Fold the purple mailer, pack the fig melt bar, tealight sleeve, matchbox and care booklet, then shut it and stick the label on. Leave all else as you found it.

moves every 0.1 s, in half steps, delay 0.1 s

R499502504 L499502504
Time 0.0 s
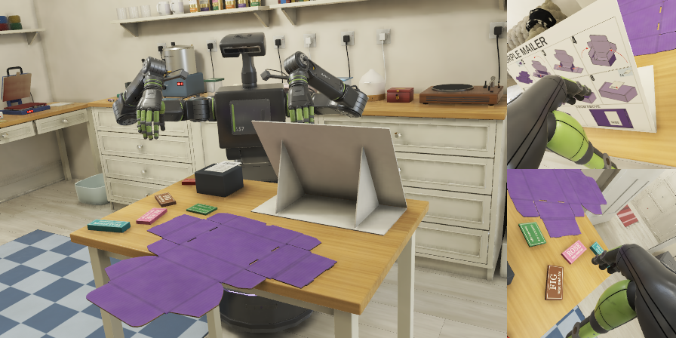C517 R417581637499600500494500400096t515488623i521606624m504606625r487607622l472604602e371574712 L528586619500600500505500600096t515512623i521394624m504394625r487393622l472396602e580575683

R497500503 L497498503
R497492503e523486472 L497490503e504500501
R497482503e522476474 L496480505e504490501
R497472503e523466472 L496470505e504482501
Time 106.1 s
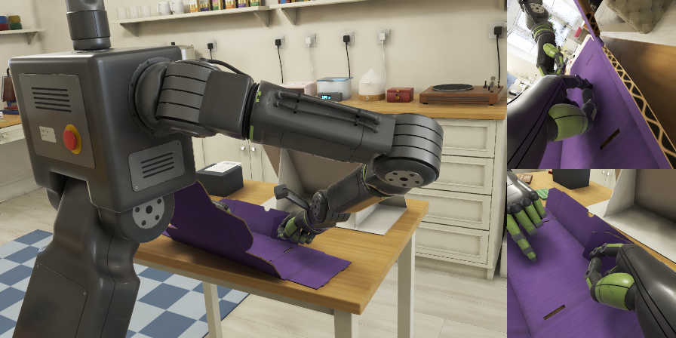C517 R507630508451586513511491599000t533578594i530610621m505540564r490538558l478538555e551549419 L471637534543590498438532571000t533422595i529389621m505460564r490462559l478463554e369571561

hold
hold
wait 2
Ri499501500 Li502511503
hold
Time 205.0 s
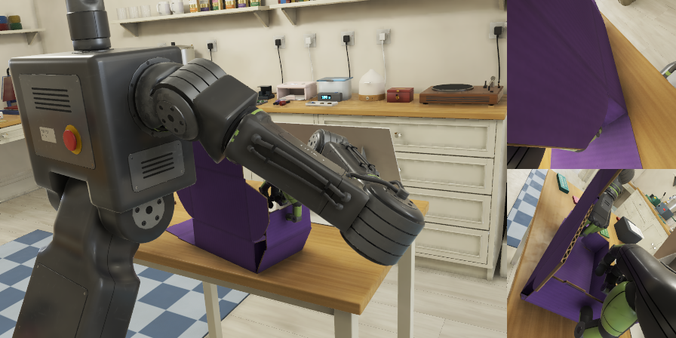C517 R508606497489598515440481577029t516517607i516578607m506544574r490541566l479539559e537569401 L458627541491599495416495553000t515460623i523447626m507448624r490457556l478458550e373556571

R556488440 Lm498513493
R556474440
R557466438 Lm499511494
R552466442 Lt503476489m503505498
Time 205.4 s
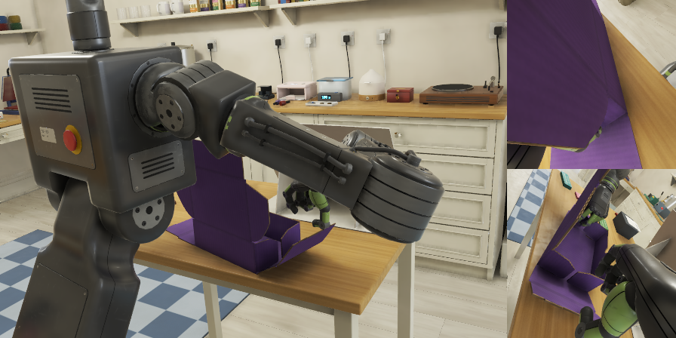C517 R521603484489598515440481577029t516516607i516578607m506544574r490541566l479539559e538555387 L458627541491599495416495553000t514460623i523447626m502449623r490457556l478458550e373556571

R544472451
R529482469 Lm501509495
Lm500512494
hold
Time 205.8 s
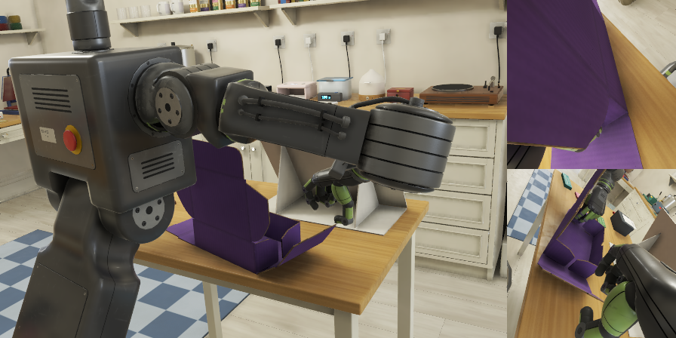C517 R529598475489598515440481577029t516516607i516578607m506544574r490541566l479539559e538537380 L458627541491599495416495553000t515460623i523447626m507448624r490457556l478458550e373556571

R497500500 Lm497514492
Rt500497503i499502504 Lm496515491
R501506493500504500500
R505514488500508500500t499497503i499502504 Lm497513492
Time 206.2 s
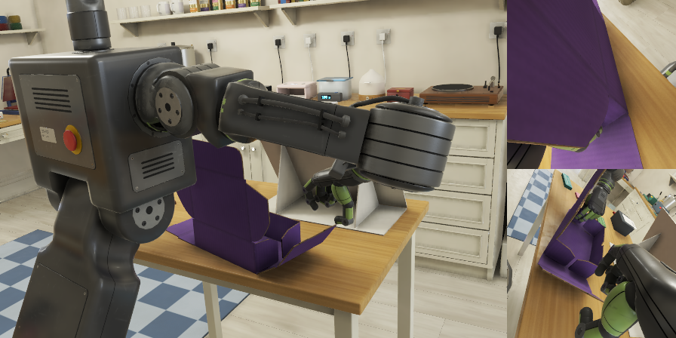C517 R529599475489598515440481578032t516515608i516580610m506544574r490541566l479539559e538537380 L458627541491599495416495553000t515460623i523447626m507449624r490457556l478458550e373556571

R507518485500508500500t500496504i500503504 Lm499511493
R509518484501508498500t500497504i500503505
R509518484501510498500t500497506i500504506 Lm497514492
R509518486500510500500t500498504i500502503
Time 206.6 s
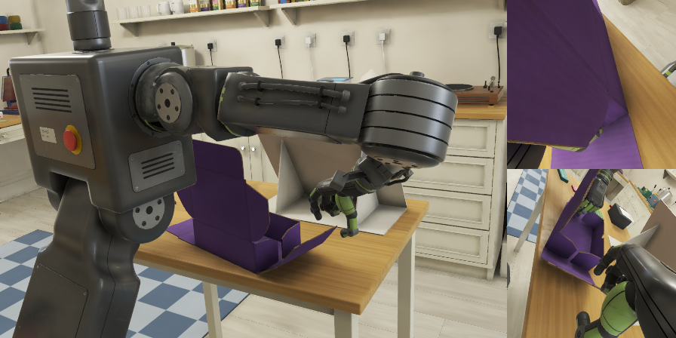C517 R531603471490598517445481581038t515510613i515584616m506544574r490541566l479539559e538530379 L458627541491599495416495553000t515460623i523447626m509448624r490457556l478458550e373556571

R510516488500510500500t500495507i500504506
R510514488500510500500t500497504i500502503 Lt503476489m499512494
R508510491498510499500t500496506i500503506
R508506496499510502500
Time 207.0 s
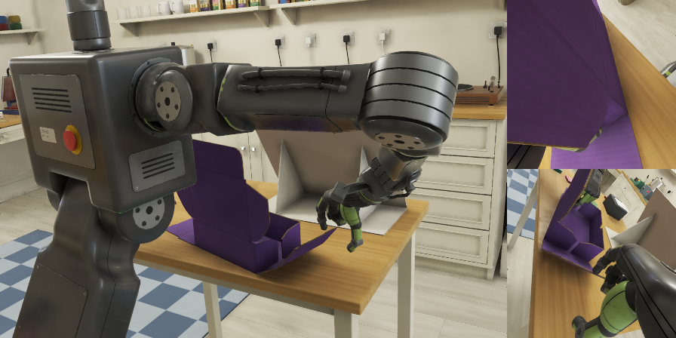C517 R533607468491598517451481585045t515506620i515588621m506544574r490541566l479539559e539524380 L458627541491599495416495553000t515460623i523447626m508448624r490457556l478458550e373556571

R505504497500508503500t499495503i500505503 Lm496515491
R502506494503508503500t500498501i500502501
R501510490504508501500t501494500i500505500
R500516487504510501500t500497500i500502500 Li497514494m499512493
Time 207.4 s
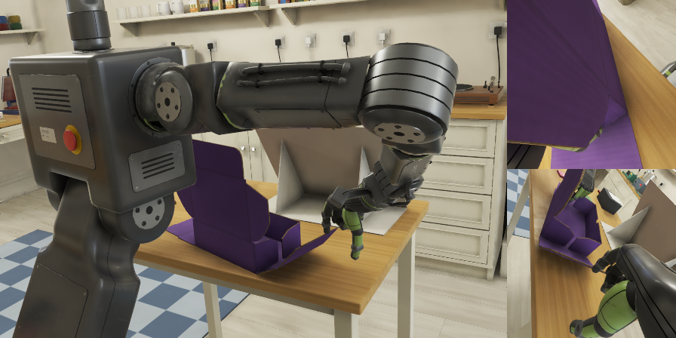C517 R534608467491598519457479588051t515502624i515593625m506544574r490541566l479539559e539522380 L458627541491599495416495553000t515460623i523447626m506449624r490457556l478458550e373556571

R500518484503510503500t500494500i500505500
R500518484503508503500t499497500i500502500 Li497513494m501508495
R501518483504508501500t500495500i500505500 Lm504503499
R501520483504508501500 Li496512495m503505498
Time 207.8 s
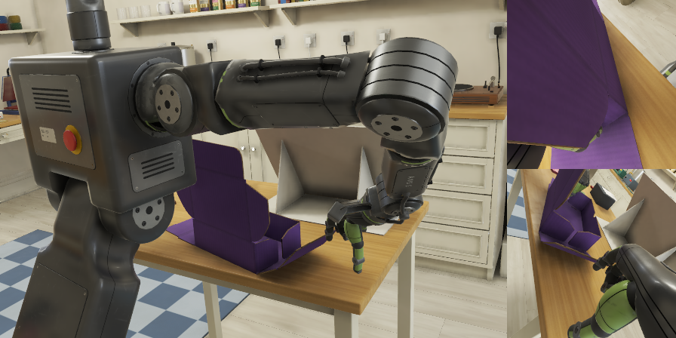C517 R535612464490597522463476590060t515496624i515597625m506544574r490541566l479539559e538521379 L458627541491599495416495553000t515460623i525447626m504448624r490457556l478458550e373556571

R502512488 Lm501510495
R498504496500502500500e493508489 Lt502477490i496514494m500512493
Re494512492 Li497515494m499513493
Lm498514492
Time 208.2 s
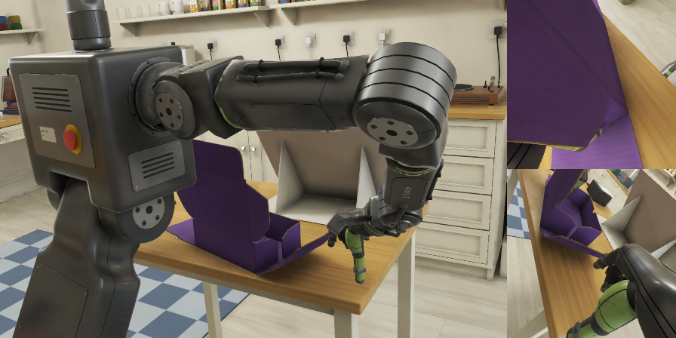C517 R535615462491597524467474591064t515493624i515601625m506544574r490541566l479539559e537522378 L458627541491599495416495553000t516460623i524447626m507448624r490457556l478458550e373556571

Re497508495 Li496513494
Lt503476489i496510496m501509495
Lm501508496
Re495506493 Li496511495m501509495e504502498
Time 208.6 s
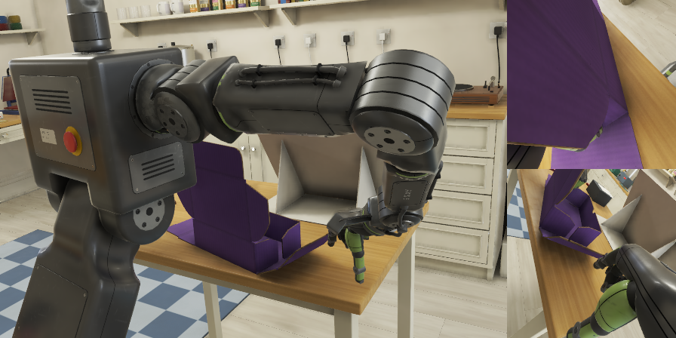C517 R535615462491597524466474591064t515493624i515601625m506544574r490541566l479539559e536524377 L458627541491599495416495553000t515460623i525447626m505448624r490457556l478458550e373557571

Lm500511493
hold
Re495508493 Li496513495m498513492e503504500
hold
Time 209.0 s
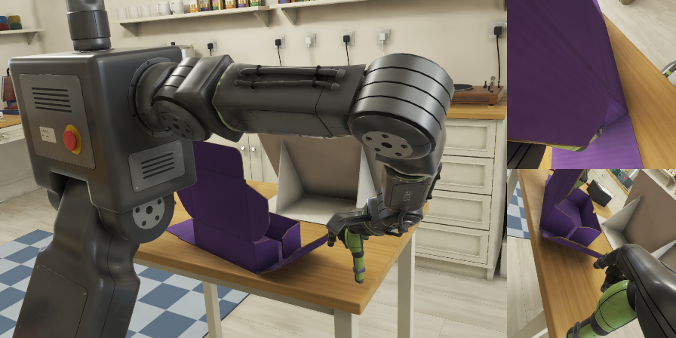C517 R535615462491597524466475591064t515493624i515601625m506544574r490541566l479539559e536525376 L458627541491600496416495553000t516460623i525447626m508448624r490457556l478458550e373557571

Lm496515491
Re495506496 Le504500501
hold
Li496511495m498513492
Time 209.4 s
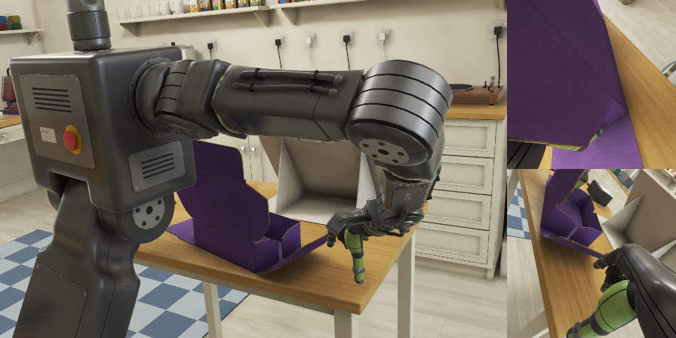C517 R535615462491597524466475591064t515493624i515601625m506544574r490541566l479539559e535526375 L458627541491600495416495553000t516460623i526447626m507448624r490457556l478458550e373557571

Rt500499500i500501500e494508495 Le504500501
R500504497503502500500t500497499i500502499 Lm499511494
R501512490504506501500t500499500i500501500 Li496512495m502507497
R500520482503508503500t500496499i500505498 Lm503505498
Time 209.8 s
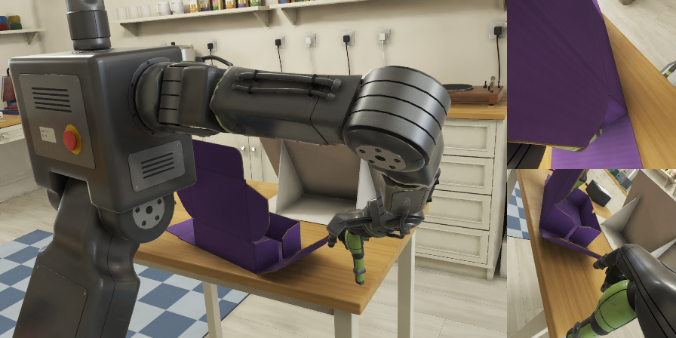C517 R535616462491596525467473591066t515491624i515600625m506544574r490541566l479539559e534528374 L458627541491599495416495553000t516460623i525447626m502449624r490457556l478458550e373556571

R501520483504508501500 Lm502506497
R502514488503506500500 Lm500511494
hold
hold
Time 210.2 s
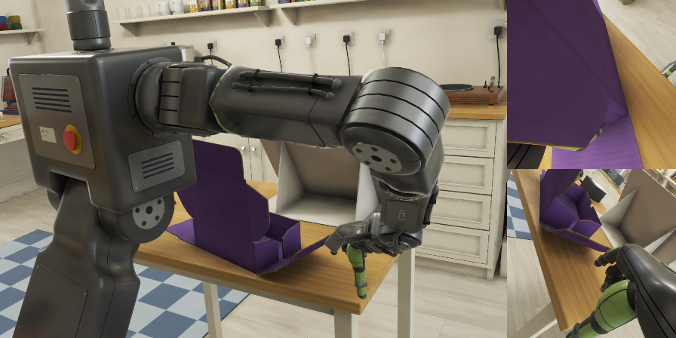C517 R535619458492596528472471592071t515488623i515605623m506544574r490541566l479539559e533528373 L458627541491600496416495553000t516460623i525447626m504448624r490457556l478458550e373556571

R497498500 Lm502509496
hold
Lm501510495
Ri501500500 Lm499513493
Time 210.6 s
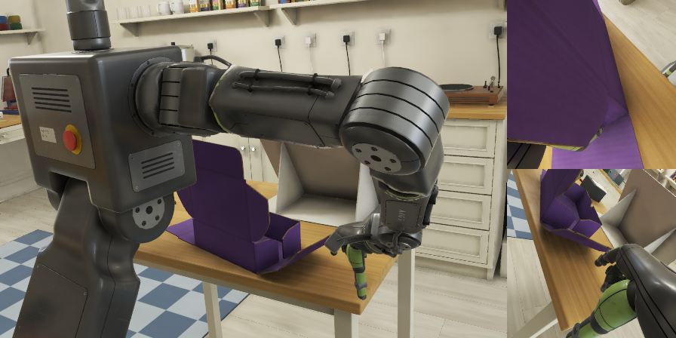C517 R535619458492596528472471592072t515488623i515606623m506544574r490541566l479539559e533528373 L458627541491600496416495553000t516460623i526447626m506447625r490457556l478458550e373556571

Ri502500501m500500508r500499503l500500501
Ri504500501m499509529r500497518l501498510
Ri505500501m498535546r496520547l499505533 Lm500511494
Rm498559539r495554551l495534547
Ri502500500m499545520r497561533l491563531
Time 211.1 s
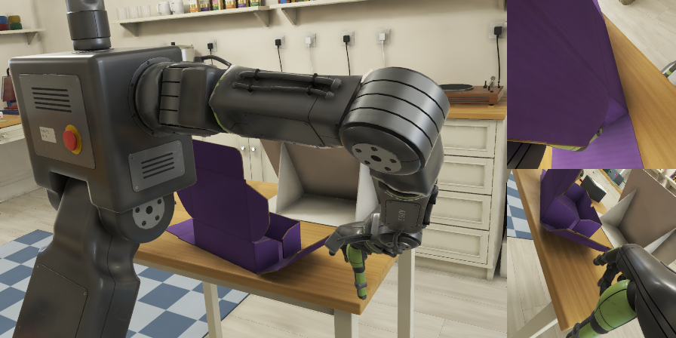C517 R535619458492596528472471592077t515487623i519606624m505553606r490539590l481537574e533528373 L458627541491600496416495553000t516460623i526447626m506448624r490457556l478458550e373556571

Rm500526503r500544509l494555509 Lm498513492
Rm500512500r502521499
Rr501509498l500511495
Rm500504500
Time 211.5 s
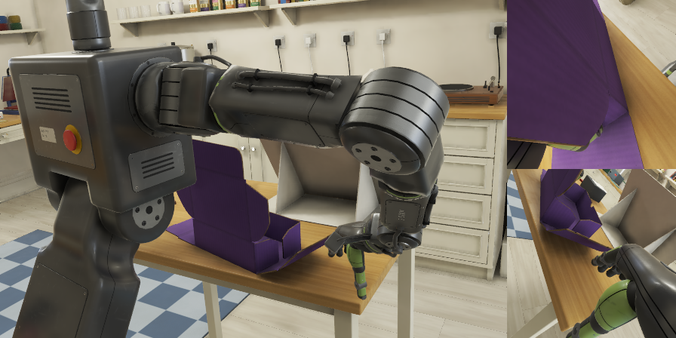C517 R535619458492596527472471592096t515488623i521603625m504602625r487603623l472598605e533528373 L458627541491600496416495553000t516460623i526447626m507448624r490457556l478458550e373556571

Rl500504498 L497510497
Rr500501500 L497512497
hold
hold
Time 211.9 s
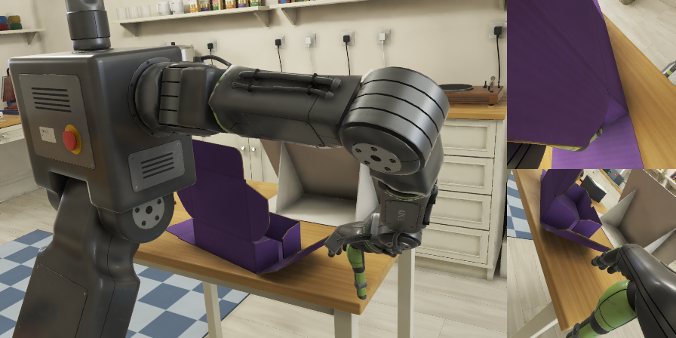C517 R535619458492596528472471592096t515487623i521603625m504606626r487607621l472604602e533528373 L458627541492600496416495553000t516460623i526447626m506448624r490457555l478458550e373556571

R497498503 L493512499
R498498506 L490512499 B501499498
R494498510500498500500 L483510501496498505500 B501498495
R491500514 L479510503 B502497492
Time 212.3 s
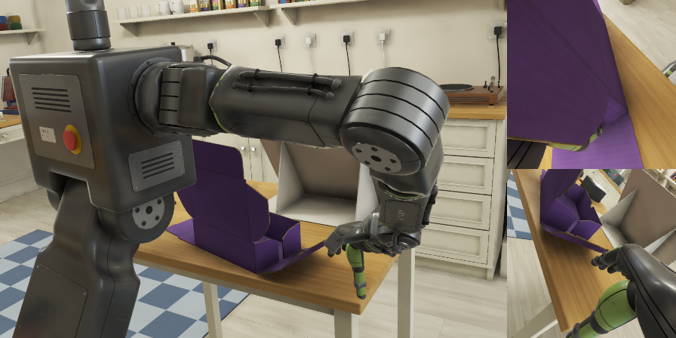C517 R535619459492596528472471592096t515487623i521603625m504606626r487607621l472604602e533528373 L458627541492600496416495553000t516460623i526447626m506448624r490457556l478458550e373556571

R489500517500496500500 L473512504499496504500 B503496490
R486498520500494500500 L466512506499494504500 B504494487
R484498526500494500500 L462512508497494503500 B504493485
R481498529500494500500 L458512506497494503500 B504493483
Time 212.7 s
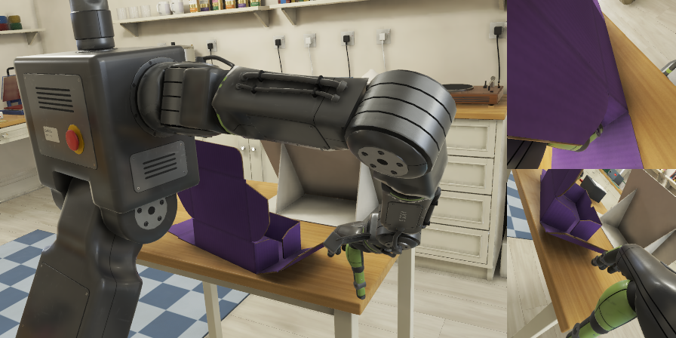C517 R535619459492596528472471592096t515487623i521603625m504606626r487607621l472604602e535529372 L458627541492600496415495553000t516460623i526447626m506448624r490457556l478458550e373554572

R481498531500492500500 L454512508498494506500 B505492481
R479498534500492500500 L450512510498492506500 B506491479
R478498536500492500500 L447512510497492503500 B506491478
R476498538500490500500 L447512510497492503500 B505491478
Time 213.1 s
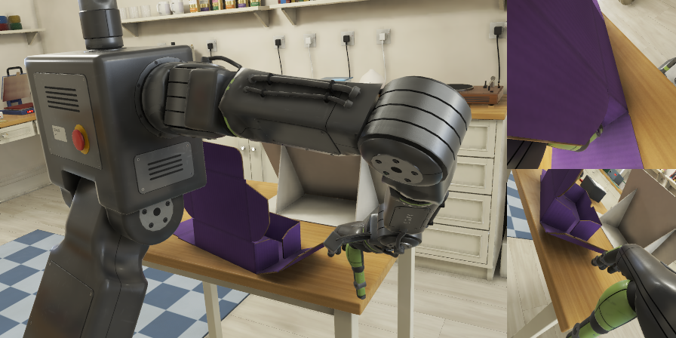C517 R535619459492596528473471592096t515487623i521603625m504606626r487607621l472604602e538531369 L458627541491600496416495553000t516460623i526447626m506448624r490457556l478458550e375550572

R475498539500490500500 L446512512496492505500 B506490478
R476498538500492500500e527504530 L444512511498490506500 B506490477
R476498538500492500500e527502533 L444512511499490504500 B506491477
R478498536500492500500e525502532 L447512510497492503500 B506491478
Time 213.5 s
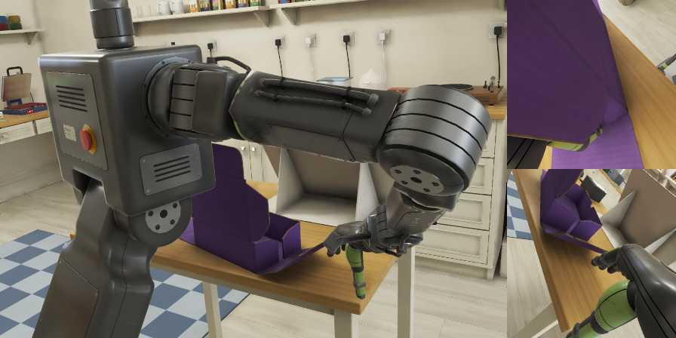C517 R535619459491596527473471592096t515487623i521603625m504606626r487607621l472604602e542532367 L458627541491600496415495553000t516460623i526447626m506448624r490457556l478458550e378544573

R476498535500492500500e524506533 L448512512496492505500 B506491479
R477498533500492500500e522504529 L451512511496492505500 B505491480
R480500530500492500500e522502529 L455512510499494504500t502473487i494516493m499511494 B505492481
R482498527500492500500e521500528 L460512508499494504500 B504493483
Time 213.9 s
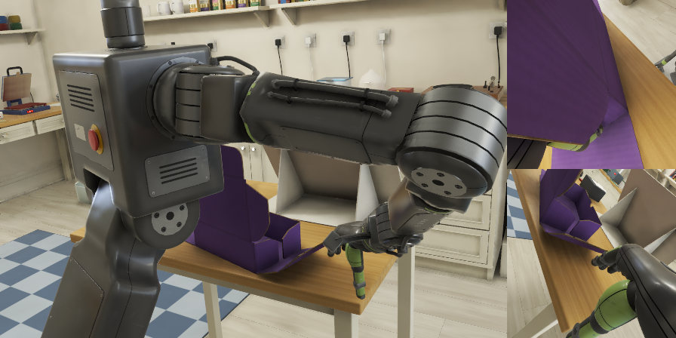C517 R535619459492596527473471592096t515487623i521603625m504606626r487607621l472604602e546533366 L458627542492600495415495553000t516460623i526447626m506448624r490457556l478458550e382537572

R485500524500494500500e516504524 L465512507496494505500 B504494486
R488498521500496500500e515500520 L471512507496496505500 B503495488
R489498517 L475512505i499517493 B503496490
R493498512500498500500 L481512505499498504500 B502497493
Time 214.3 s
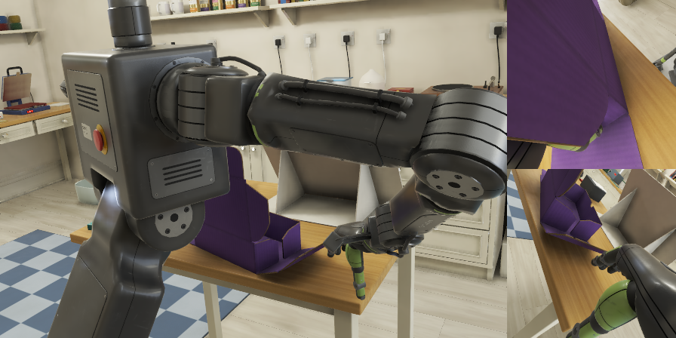C517 R535619458491596527473471592096t515487623i521603625m504606626r487607621l472604602e549533366 L458627541491600496416495554000t516460623i520448626m509448624r490457556l478458550e385532572

R496498507500498500500 L487512503 B501498496
R499498504 L493512502
L496512502497500503500
hold
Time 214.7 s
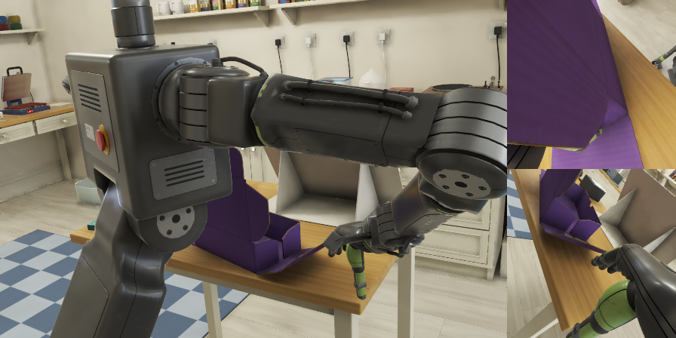C517 R535619458492596528473471592096t515487623i521603625m504606626r487607621l472604602e550533365 L458627541491600496416495554000t516460623i520448626m509448624r490457556l478458550e387531572

R499500502
hold
hold
L500500500500500500500
L500504500
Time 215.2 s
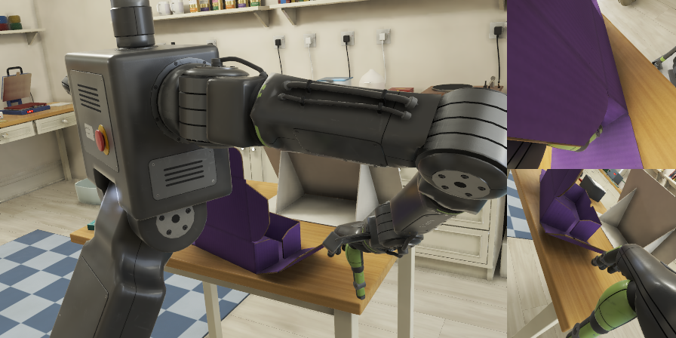C517 R535619458492596528473471592096t515487623i521603625m504606626r487607621l472604602e550533365 L458627541491600496416495554000t516460623i520448626m508448624r490457556l478458550e387531571

L500510500
L499510502
hold
hold
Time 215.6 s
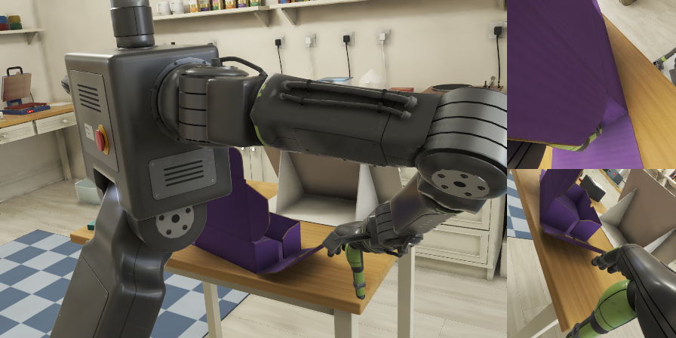C517 R535619458492596528473471592096t515487623i521603625m504606626r487607621l472604602e550533365 L458627541493600496416496554000t516460623i520448626m508448624r490457556l478458550e386530571

R498502506t500501500i500501500r500497500l500498501
R495504509t500506502i500498501m500498500r500494500l500496502
R494506510t500504501m500495499r500495500l500497502
R495506509498502499500t500506501i500496501m500496500r500495500
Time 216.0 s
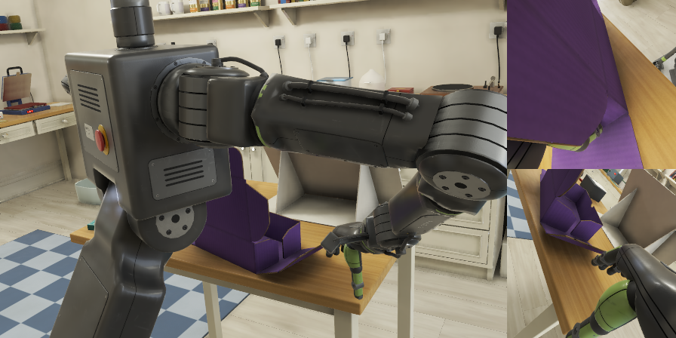C517 R534620459492596528473471592096t515491624i521602625m504605625r488602622l472602604e551534366 L458627541492600496416496554000t516460623i520448626m508448624r490457556l478458550e386530571

R495506509m500495500
R492504509t500505500m500494500r500495500l501497501
R492506509i501502499l501496502
R492506509t500504500i501497498m500495500r500495500l500498501
